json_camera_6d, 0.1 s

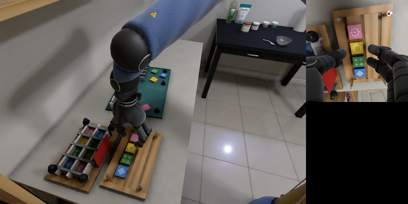R -81 128 612, -3 71 70, 90 32 -28, 44, tips 0 -34 177, 15 32 178, -15 33 178. Base. Camera 623, 3 -71 -70
{"arm": {"position": [-0.081, 0.128, 0.612], "rotation": [0.428, -0.621, 0.656, 0.903, 0.321, -0.284], "gripper": 0.044, "thumb": [0.000, -0.034, 0.177], "index": [0.015, 0.032, 0.178], "middle": [-0.015, 0.033, 0.178]}, "base": [0.000, 0.000, 0.000]}

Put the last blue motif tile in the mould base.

{"arm": {"position": [-0.069, 0.098, 0.647], "rotation": [0.549, -0.572, 0.610, 0.835, 0.404, -0.373], "gripper": 0.044, "thumb": [0.000, -0.034, 0.177], "index": [0.015, 0.033, 0.178], "middle": [-0.015, 0.033, 0.178]}, "base": [0.000, 0.000, 0.000]}
